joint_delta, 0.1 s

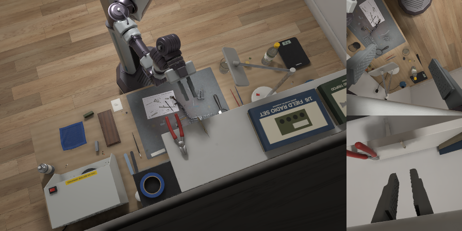R joints 74 29 8 101 -24 -112 26, 595 -515 1408, 71 -59 -38, 64 77 0, 22. L joints 164 -10 -134 51 15 111 -119, 372 -74 1496, 0 0 -100, 0 100 0, 104. Torso joints 764. Camera 683 -873 2376, -12 26 -96, 91 42 0

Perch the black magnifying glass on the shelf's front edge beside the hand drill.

R464495507543503512509516 L500500500500500500500500
